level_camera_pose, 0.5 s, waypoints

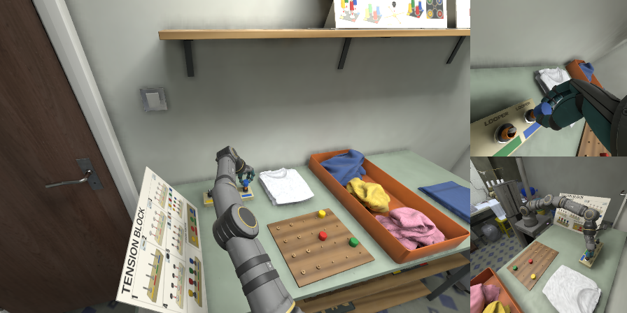R 48 591 678, 0 100 1, 80 0 60, 20, tips 12 23 104, 21 55 105, 5 56 105. Base. Camera 1482, 0 56 83, 100 0 0
R512648419500600501580500560020t500500500i500500500m500500500 B500500500

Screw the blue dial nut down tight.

R512648419500600500554500584023t500499500i500501500m500501500
